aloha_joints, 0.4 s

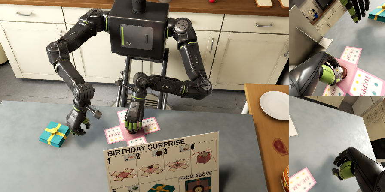R joints 95 19 -89 63 -104 96 -99, 596 -134 929, -30 17 -94, 72 -61 -34, 11, tips 15 34 124, 21 60 125, 4 60 125, -12 61 122, -27 63 109. L joints 65 26 -63 109 38 -94 60, 504 52 880, 0 0 -100, -99 12 0, 23, tips 15 -28 124, 21 -66 125, 4 -67 125, -12 -61 122, -28 -63 110. Torso joints 337. Base. Camera 1290 237 2030, -64 -10 -76, -17 99 1
[1.131, 0.450, -1.105, 1.909, 0.669, -1.643, 1.054, 0.24, 0.015, -0.028, 0.124, 0.021, -0.066, 0.125, 0.004, -0.067, 0.125, -0.012, -0.061, 0.122, -0.028, -0.063, 0.110, 1.664, 0.338, -1.546, 1.108, -1.821, 1.676, -1.725, 0.11, 0.015, 0.034, 0.124, 0.021, 0.060, 0.125, 0.004, 0.060, 0.125, -0.012, 0.061, 0.122, -0.027, 0.063, 0.109, 0.337, 0.000, 0.000, 0.000]

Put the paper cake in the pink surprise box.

[1.122, 0.453, -1.110, 1.909, 0.660, -1.635, 1.056, 0.09, 0.016, -0.036, 0.122, 0.020, -0.061, 0.124, 0.004, -0.064, 0.125, -0.012, -0.061, 0.122, -0.028, -0.064, 0.110, 1.664, 0.338, -1.546, 1.108, -1.821, 1.676, -1.725, 0.12, 0.015, 0.034, 0.124, 0.021, 0.060, 0.125, 0.004, 0.060, 0.125, -0.012, 0.061, 0.122, -0.027, 0.063, 0.109, 0.337, 0.000, 0.000, 0.000]
